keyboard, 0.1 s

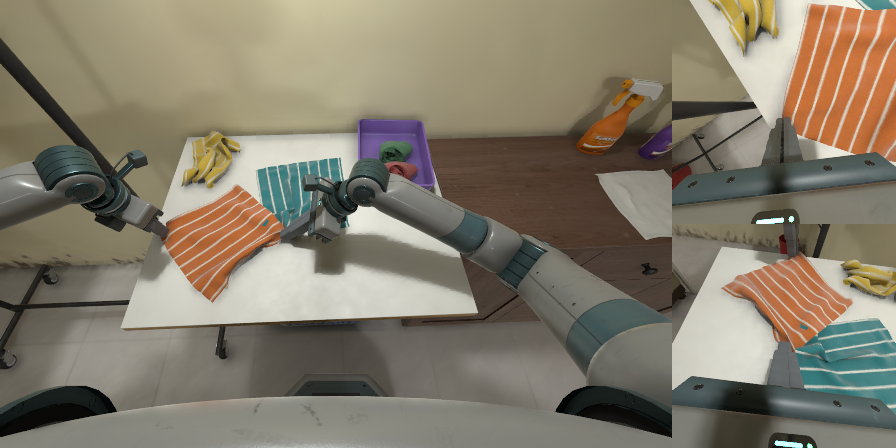R -116 598 371, -68 74 3, 4 0 100, 0. L -411 586 375, -3 97 24, 92 12 -37, 2. Base. Head 0 56. Camera 1446, 0 83 56, 100 0 0

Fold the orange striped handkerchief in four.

R> d1 L> x2
